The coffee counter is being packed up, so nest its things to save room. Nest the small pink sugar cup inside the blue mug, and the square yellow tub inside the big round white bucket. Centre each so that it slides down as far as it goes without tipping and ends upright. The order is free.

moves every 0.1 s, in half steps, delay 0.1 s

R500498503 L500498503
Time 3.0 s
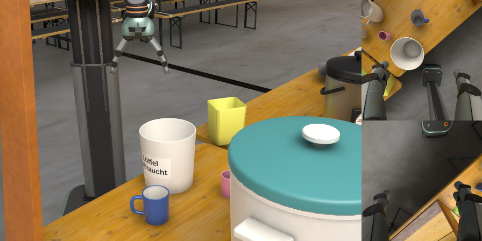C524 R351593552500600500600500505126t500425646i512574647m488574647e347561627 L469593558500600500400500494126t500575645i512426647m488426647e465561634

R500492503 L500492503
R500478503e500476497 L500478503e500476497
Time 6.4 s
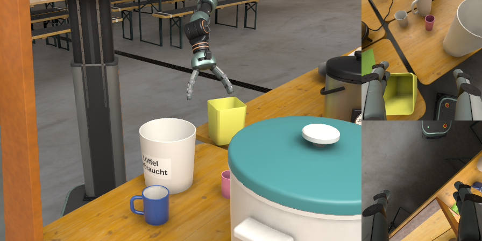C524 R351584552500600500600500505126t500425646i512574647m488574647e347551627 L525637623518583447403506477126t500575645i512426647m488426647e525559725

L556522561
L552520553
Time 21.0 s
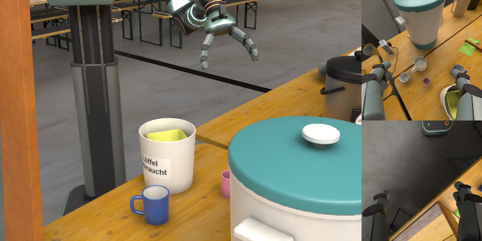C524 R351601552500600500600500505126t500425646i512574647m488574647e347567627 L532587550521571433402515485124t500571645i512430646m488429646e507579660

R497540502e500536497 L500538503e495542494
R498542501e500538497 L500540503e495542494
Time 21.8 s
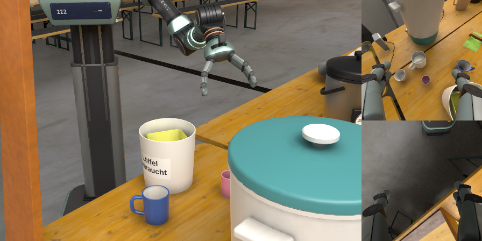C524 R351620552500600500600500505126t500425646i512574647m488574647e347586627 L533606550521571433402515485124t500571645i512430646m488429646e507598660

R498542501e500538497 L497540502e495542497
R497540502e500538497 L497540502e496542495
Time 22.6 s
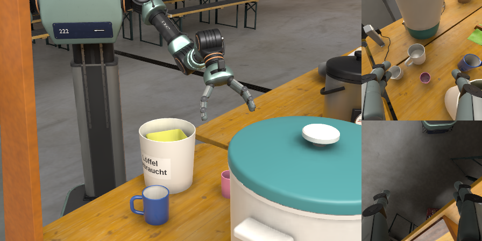C524 R351639552500600500600500505126t500425646i512574647m488574647e347605627 L532625550521571433402515485124t500571645i512430646m488429646e507616660

R498542504e499540498 L500540503e496542495
R498540504e500538497 L498540504e496542495
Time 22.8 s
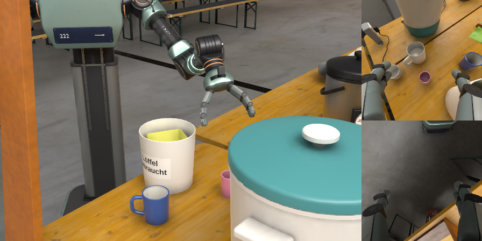C524 R351644552500600500600500505126t500425646i512574647m488574647e347610627 L532630550521571433402515485124t500571645i512430646m488429646e507621660

R500538503e500536497 L498538504e496542495
R498542501e500538497 L500542503e496544495
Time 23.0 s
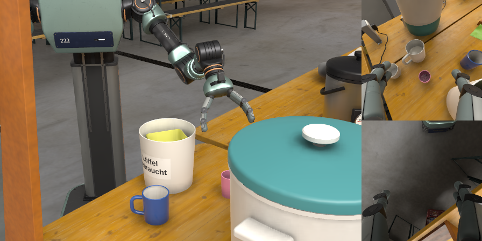C524 R351648552500600500600500505126t500425646i512574647m488574647e347614627 L532634550521571433402515485124t500571645i512430646m488429646e507626660

R498542501e500538497 L498540501e496542495
R497542502e499540498 L498540501e495542494
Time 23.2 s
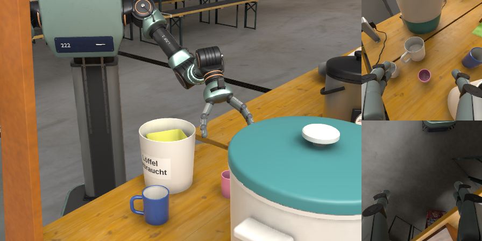C524 R351653552500600500600500505126t500425646i512574647m488574647e347619627 L533639550521571433402515485124t500571645i512430646m488429646e507630660

R498542504e500542500 L497542502e495544497
R500540503e502538499 L498540504e496542495
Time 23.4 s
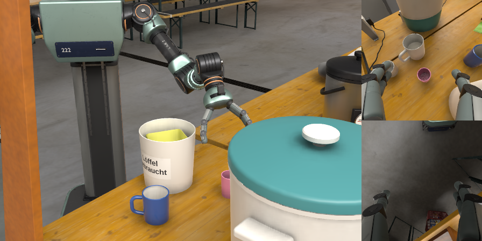C524 R351658552500600500600500505126t500425646i512574647m488574647e346624627 L533644550521571433402515485124t500571645i512430646m488429646e507635660

R500542503e500538497 L498540504e496542495
R498538501e500538497 L498536501e495540494
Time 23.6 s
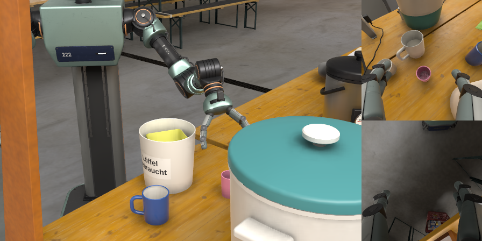C524 R351663552500600500600500505126t500425646i512574647m488574647e347628627 L532648550521571433402515485124t500571645i512430646m488429646e507640660

R497532502e500536497 L498532501e497540492
R497524502e499530496 L498524501e497534492
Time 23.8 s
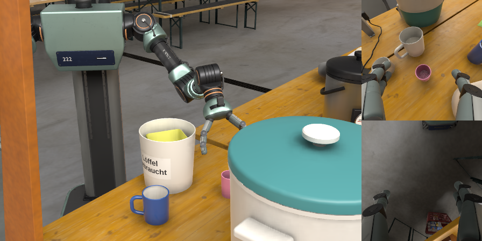C524 R351667552500600500600500505126t500425646i512574647m488574647e347633627 L532653550521571433402515485124t500571645i512430646m488429646e507644660

R500518503e500520497 L500516503e498524494
R500510503e500508497 L500508503e496512495
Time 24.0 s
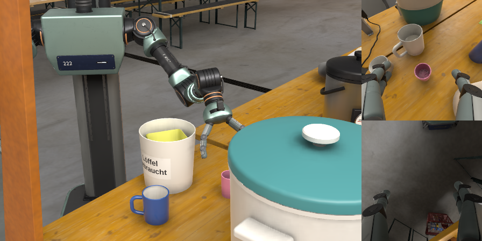C524 R351670552500600500600500505126t500425646i512574647m488574647e346637627 L532655550521571433402515485124t500571645i512430646m488429646e507648660

hold
hold
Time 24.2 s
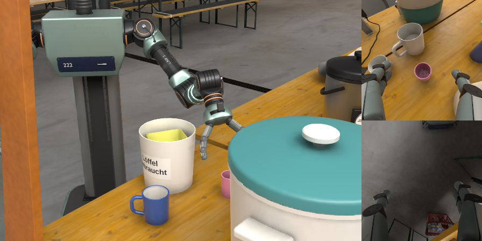C524 R351670552500600500600500505126t500425646i512574647m488574647e347638627 L533656550521571433402515485124t500571645i512430646m488429646e507650660

L497500502
hold
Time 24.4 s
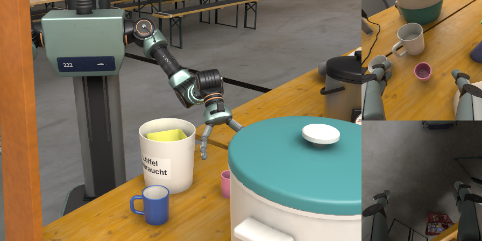C524 R351670552500600500600500505126t500425646i512574647m488574647e347638627 L533656550521571433402515485124t500571645i512430646m488429646e507650660

hold
L501518494t500496500i500505500m500505500
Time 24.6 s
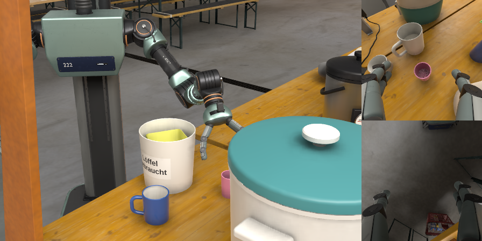C524 R351670552500600500600500505126t500425646i512574647m488574647e347638627 L532656550521571433402515485124t500571645i512430646m488429646e507650660

L504540486t500488500i500513500m500513500
L508556481502498499500
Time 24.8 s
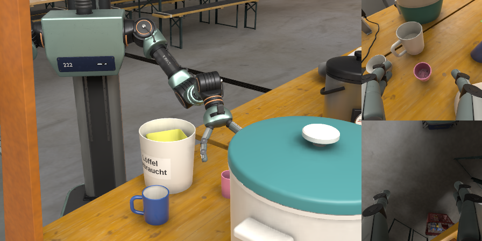C524 R351670552500600500600500505126t500425646i512574647m488574647e347638627 L533659549521571433402515485119t500569646i512433647m488432647e506650660

L508558478t500491500i500512500m500512500
L505550481t500494500i500512500m500512500
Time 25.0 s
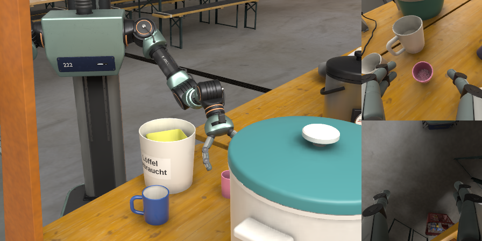C524 R351671552500600500600500505126t500425646i512574647m488574647e347638627 L534666546522571433402515484102t500560646i512442646m488441646e504651659

L503536488t500495500i500512500m500513500
L502518496t500495500i500505500m500510500
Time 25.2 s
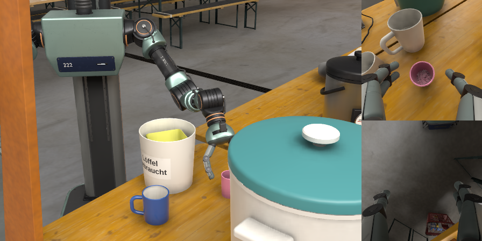C524 R351671552500600500600500505126t500425646i512574647m488574647e347638627 L535671544522571433402515484092t500557646i512449647m488448647e503652657

Lt500493500i500505500m500505500
Lt500492500i500504500m500503500
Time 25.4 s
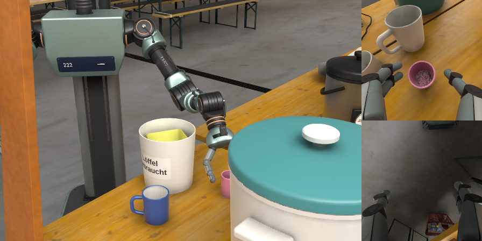C524 R351671552500600500600500505126t500425646i512574647m488574647e347638627 L535673544522571433402515484084t500554646i512452647m488454646e502652657

Lt500499500i500501500
Lt500499500i500505500m500505500
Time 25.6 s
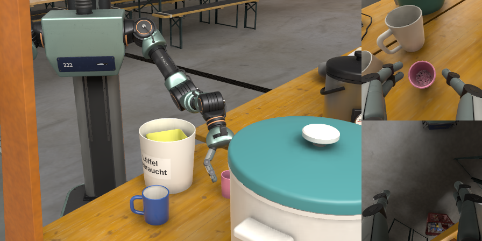C524 R351671552500600500600500505126t500425646i512574647m488574647e347638627 L535673544522571433402515484077t500549646i512455646m488455646e502652657

Lt500499500i500501500m500501500
Lt500495499
Lt500495500i500502500m500501500
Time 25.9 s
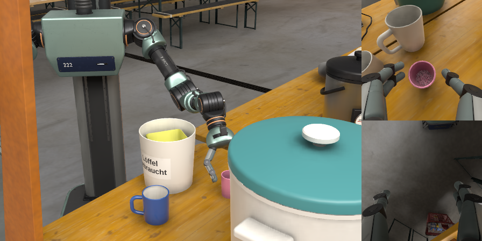C524 R351671552500600500600500505126t500425646i512574647m488574647e347638627 L535673544522571433402515484075t500549646i512457647m488458646e502652657

Lt500491500i500506500m500505500
Lt500498500i500499500m500499500
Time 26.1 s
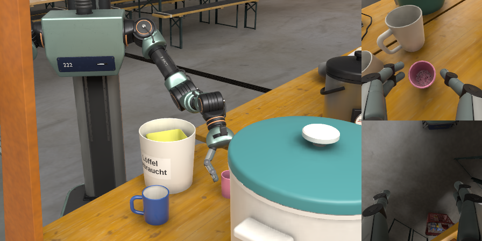C524 R351671552500600500600500505126t500425646i512574647m488574647e347638627 L535673544522571433402515484071t500546646i512457647m488458646e502652657

Li500498500
hold
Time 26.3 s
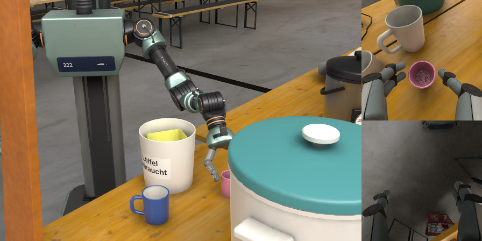C524 R351671552500600500600500505126t500425646i512574647m488574647e347638627 L535673544522571433402515484067t500543646i512459647m488459647e502652657

Lt500490500m500507500
Lt500490500m500507500
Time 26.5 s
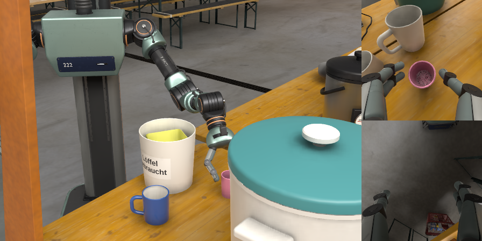C524 R351671552500600500600500505126t500425646i512574647m488574647e347638627 L535673544522571433402515484070t500544645i512457647m488457646e502652657

L498496501m500507500
Lm500506500
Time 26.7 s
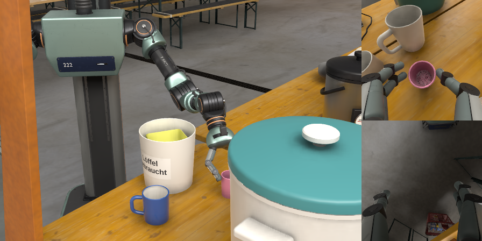C524 R351671552500600500600500505126t500425646i512574647m488574647e347638627 L535673544522571433402515484059t500536646i512457647m488463647e502652657

Lm500506500
Lm500506500
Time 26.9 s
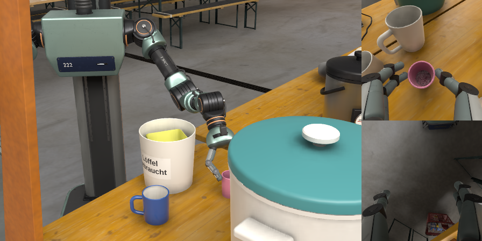C524 R351671552500600500600500505126t500425646i512574647m488574647e347638627 L535673544522571433402515484057t500535646i512457647m488465647e502652657

Lt500499500m500506500
Lt500498500
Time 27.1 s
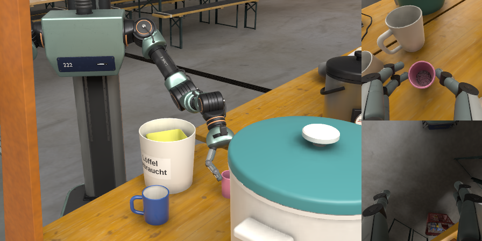C524 R351671552500600500600500505126t500425646i512574647m488574647e347638627 L535673544522571433402515484056t500535646i512457647m488467647e502652657

Lt500496499
Lt500495499
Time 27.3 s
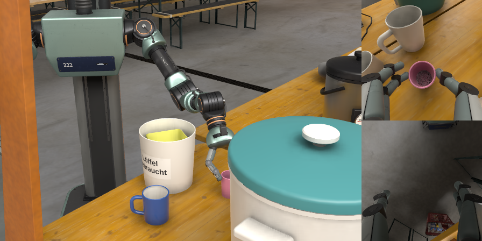C524 R351671552500600500600500505126t500425646i512574647m488574647e347638627 L535673544522571433402515484056t500535646i512457647m488468647e502652657

Lt500494499
Lt500493499
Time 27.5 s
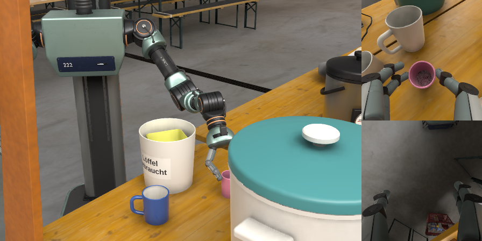C524 R351671552500600500600500505126t500425646i512574647m488574647e347638627 L535673544522571433402515484055t500534645i512457647m488467647e502652657

hold
L500486503
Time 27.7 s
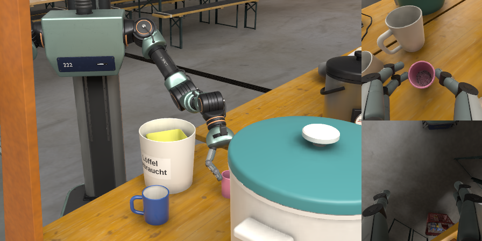C524 R351671552500600500600500505126t500425646i512574647m488574647e347638627 L535673544522571433402515484055t500533645i512457647m488467647e502652657

L498466501
L489438496498498501500
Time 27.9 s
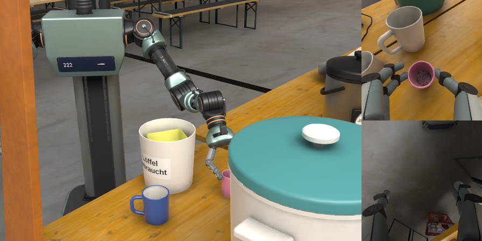C524 R351671552500600500600500505126t500425646i512574647m488574647e347638627 L535671544522571433402515484054t500533645i512457647m488466647e502652657

L474416490500496500500
L459404481500494500500
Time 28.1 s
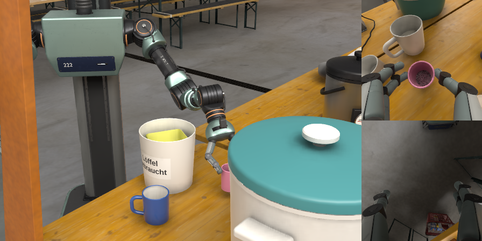C524 R351671552500600500600500505126t500425646i512574647m488574647e347638627 L534664543522571433403515483054t500533645i512457647m488466647e502650656

L449404474500492500500
L436412467500490500500
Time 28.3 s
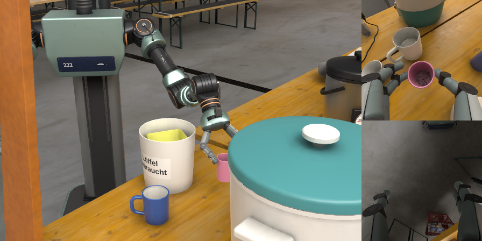C524 R351671552500600500600500505126t500425646i512574647m488574647e347638627 L529654540524571434403515481054t500533645i512457647m488466647e500647651

L423432461500490500500
L411454455500490500500
